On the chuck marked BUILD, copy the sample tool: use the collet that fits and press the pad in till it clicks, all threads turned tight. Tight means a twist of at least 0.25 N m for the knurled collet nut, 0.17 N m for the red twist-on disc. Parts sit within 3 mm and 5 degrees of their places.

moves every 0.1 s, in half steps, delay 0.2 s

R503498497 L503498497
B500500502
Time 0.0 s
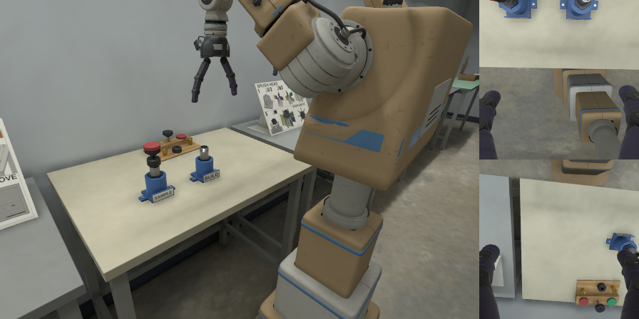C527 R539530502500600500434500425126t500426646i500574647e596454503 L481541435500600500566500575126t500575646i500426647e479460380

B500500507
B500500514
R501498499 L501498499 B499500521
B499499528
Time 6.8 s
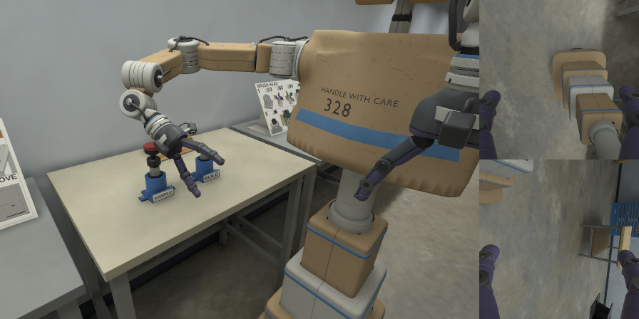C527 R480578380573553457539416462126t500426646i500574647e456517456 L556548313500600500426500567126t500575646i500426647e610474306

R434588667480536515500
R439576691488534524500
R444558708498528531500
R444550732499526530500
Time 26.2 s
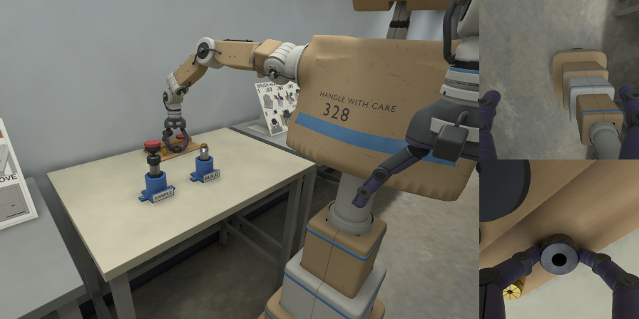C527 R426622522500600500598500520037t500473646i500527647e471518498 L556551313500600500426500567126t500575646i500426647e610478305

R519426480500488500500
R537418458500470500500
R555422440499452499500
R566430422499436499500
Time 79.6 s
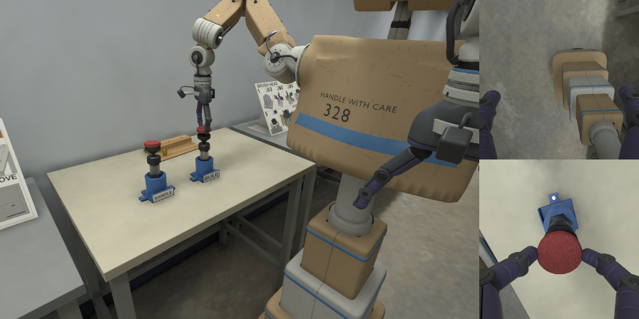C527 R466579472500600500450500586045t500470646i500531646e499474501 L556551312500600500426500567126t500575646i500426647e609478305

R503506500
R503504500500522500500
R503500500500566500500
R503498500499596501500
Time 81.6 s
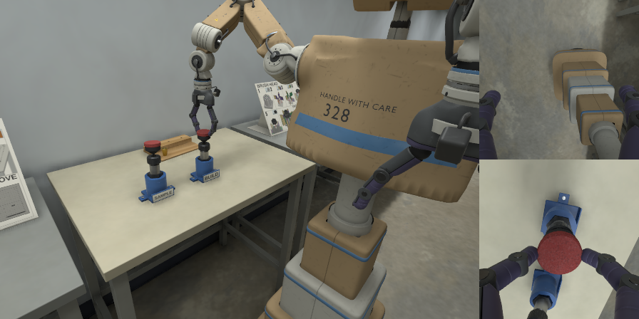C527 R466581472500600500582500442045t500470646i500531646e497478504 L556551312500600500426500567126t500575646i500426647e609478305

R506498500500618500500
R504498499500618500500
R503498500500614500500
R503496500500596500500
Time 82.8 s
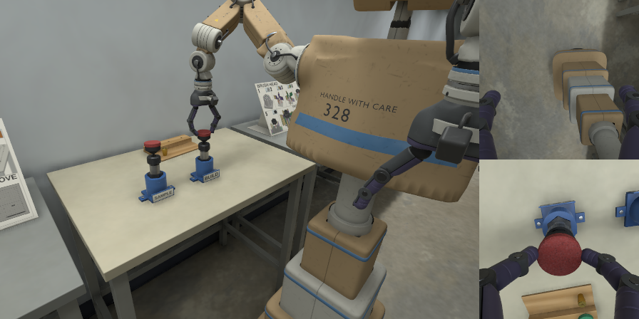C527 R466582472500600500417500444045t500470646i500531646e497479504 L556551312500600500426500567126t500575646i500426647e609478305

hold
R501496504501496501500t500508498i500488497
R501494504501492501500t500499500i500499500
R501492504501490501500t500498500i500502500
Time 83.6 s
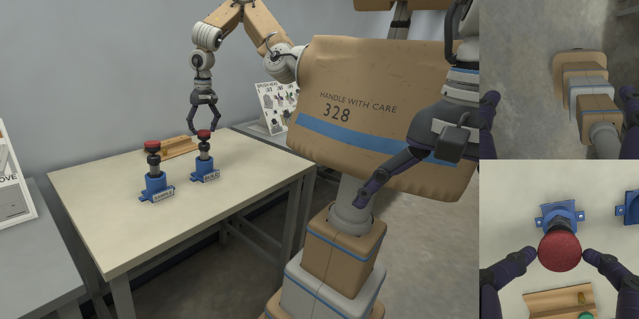C527 R466580472501600500418501443051t500466646i500534646e498478504 L556551312500600500426500567126t500575646i500426647e609478305

R474456475500450500500t500498500e481498488
R445474453501434499500e441500463
R422490434501426499500e415504441
R408498417500422500500e407506421
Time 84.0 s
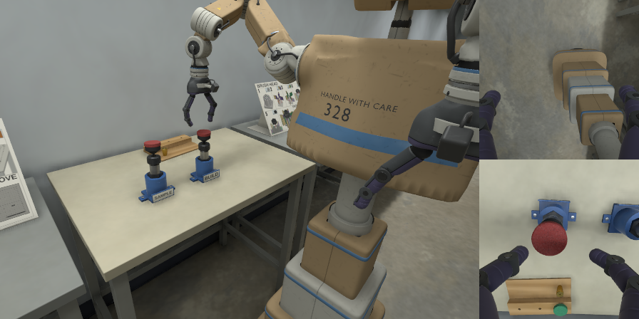C527 R463571470500600500430500428067t500458646i500541646e500476503 L557551312500600500426500567126t500575646i500426647e609477305

R402500414499422501500e413502405
R405500414499424501500
R414502422499432501500
R437512442497448503500
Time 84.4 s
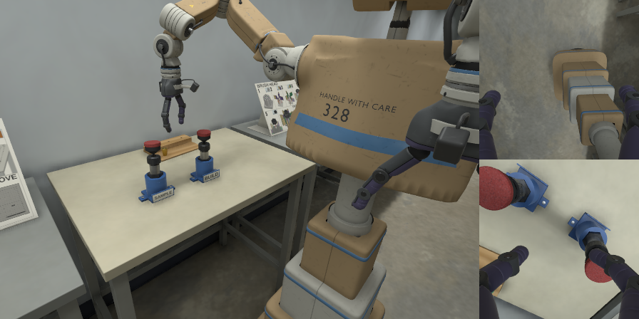C527 R445571454501600500477501403067t500458646i500541646e482476488 L556551312500600500426500567126t500575646i500426647e609478305

R457520461497466503500
R480514481499484504500
R494504494
hold
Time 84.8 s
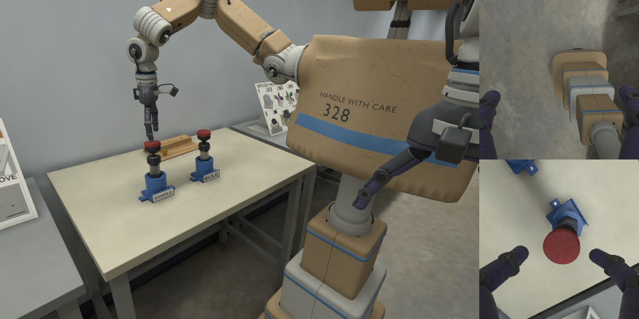C527 R430574441502600500516500401067t500458646i500541646e472478471 L556551312500600500426500567126t500575646i500426647e609477305

R504496501499500501500
hold
R503500500t500501500i500499500
R503512500t500505500i500492500
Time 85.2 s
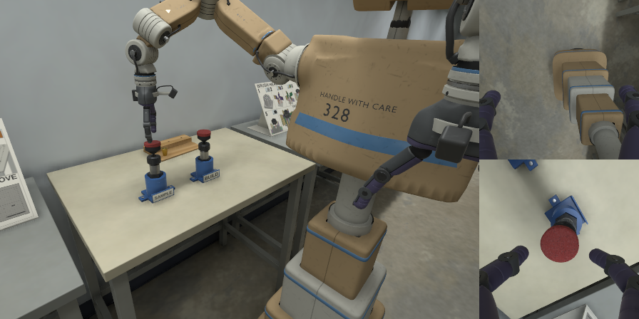C527 R430574441500600500518500402067t500458646i500541646e472478470 L556551312500600500426500567126t500575646i500426647e609477305

R503526500t500501500i500499500
R503532500t500507499i500490499
R503528500t500499500i500502500
R503514500
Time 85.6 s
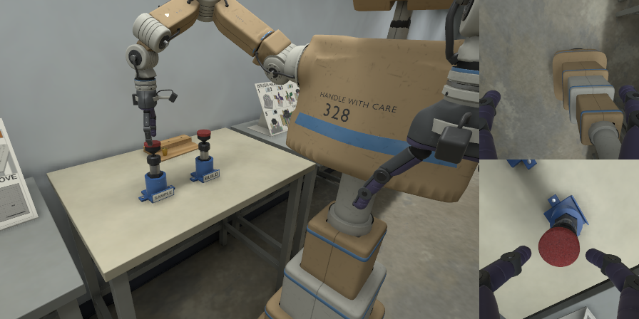C527 R429578440500600500518500402060t500461646i500538646e471480470 L556551312500600500426500567126t500575646i500426647e609477305

R503502500
hold
hold
Rt500505500i500495500
hold
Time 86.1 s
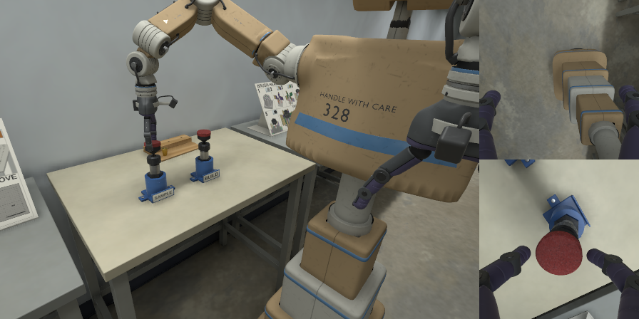C527 R429582440500600500517500402062t500460646i500539646e469482470 L556551312500600500426500567126t500575646i500426647e609477305

Rt500505500
Rt500505500i500495500
Rt500505500i500495500
Rt500505500i500495500
Rt500501500i500498500
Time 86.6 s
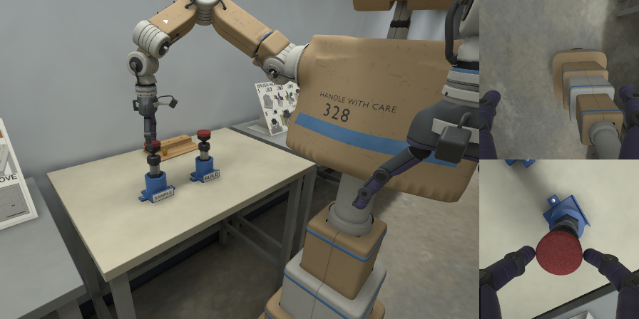C527 R429582440500600500517500402052t500466646i500534647e469482470 L556551312500600500426500567126t500575646i500426647e609477305

Rt500505499i500492499
Rt500509498i500486497
Rt500511497i500482495
Ri500483496
R506496497t500512497i500482496
R507496493
R507496487i500483496
R505494486
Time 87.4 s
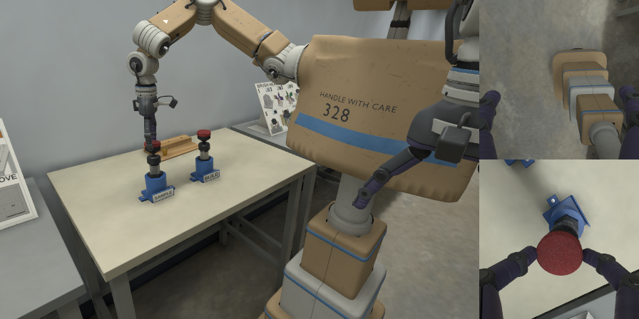C527 R429582440500600500517500402046t500469646i500531646e469482470 L556551312500600500426500567126t500575646i500426647e609477305

R507494487
R505496491500500500500
R504498496
R504500499
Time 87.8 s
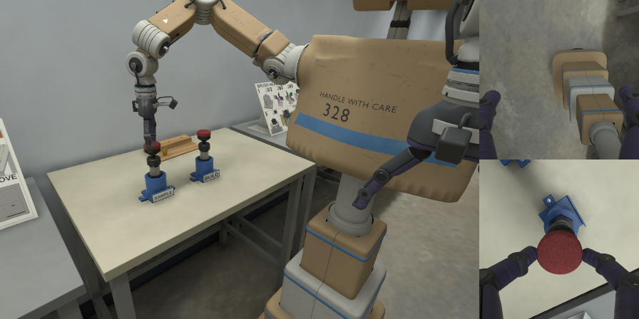C527 R430582437500600500517500402045t500469646i500531647e469482468 L556551312500600500426500567126t500575646i500426647e609478305

hold
R503498500
hold
hold
Rt500505499i500491498
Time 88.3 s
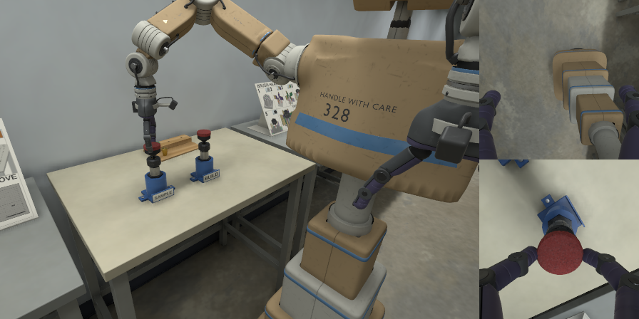C527 R430582437500600500517500402046t500469645i500532647e468482467 L556551312500600500426500567126t500575646i500426647e609477305

R504496501t500501500i500499500
Rt500498500i500502500
Rt500495500i500504500
R503496500t500489500i500510499
Rt500478500i500523499
Rt500477501i500522500
Rt500484500
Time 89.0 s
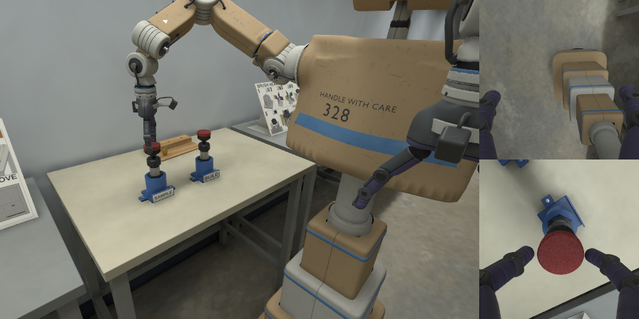C527 R430582437500600500517500402061t500462646i500539647e469482468 L556551312500600500426500567126t500575646i500426647e609477305

hold
hold
hold
hold
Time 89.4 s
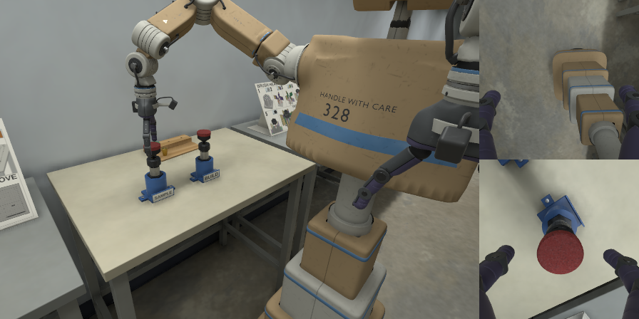C527 R430582437500600500517500402099t500442646i500558647e469482468 L556551312500600500426500567126t500575646i500426647e609477305

R504494501
R504492501
R504482501
R503464500
R502448507
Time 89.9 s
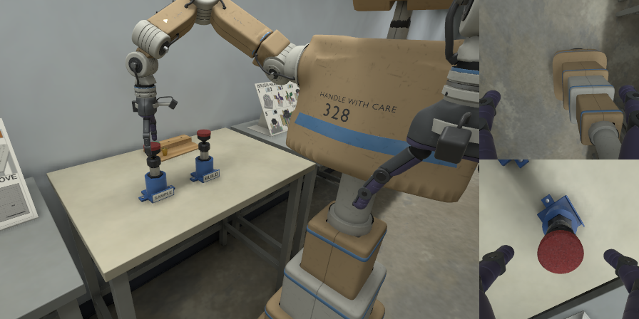C527 R430582437500600500517500402100t500442646i500558647e469482468 L556551312500600500426500567126t500575646i500426647e609477305

R498444520
R488450544
R479462571
R475474590
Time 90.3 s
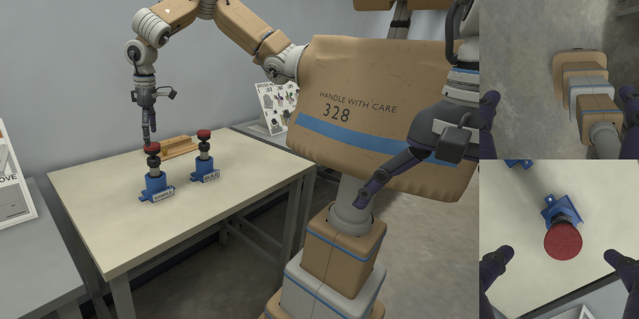C527 R430573439500600500517500402100t500442646i500558647e472478469 L556551312500600500426500567126t500575646i500426647e609477305

R472484595
R475488587
R480490570
R488492547
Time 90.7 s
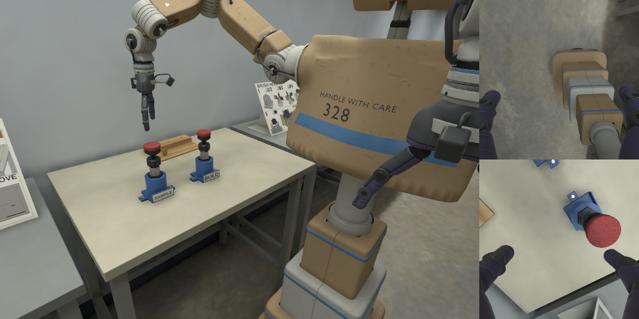C527 R424568455500600499518499402100t500442646i500558647e475477475 L556551312500600500426500567126t500575646i500426647e609477305

R498494523
R503496506
hold
hold
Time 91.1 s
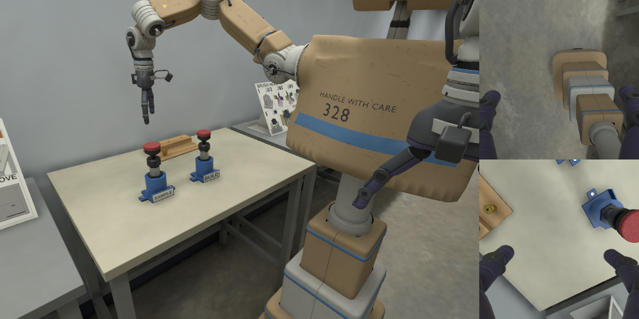C527 R420567465500600499518499402100t500442646i500558647e475478477 L556551312500600500426500567126t500575646i500426647e609478305

hold
hold
hold
hold
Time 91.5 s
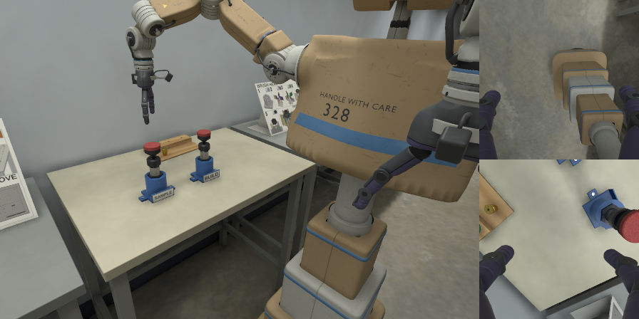C527 R420567465500600500517500402100t500442646i500558647e475478477 L556551312500600500426500567126t500575646i500426647e609478305

hold
hold
hold
hold
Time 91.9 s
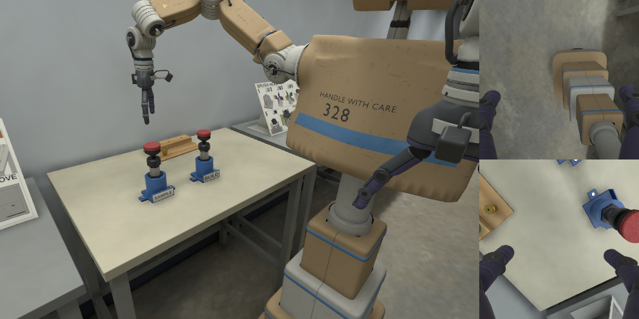C527 R420567465500600500517500402100t500442646i500558647e475478477 L556551312500600500426500567126t500575646i500426647e609478305

done
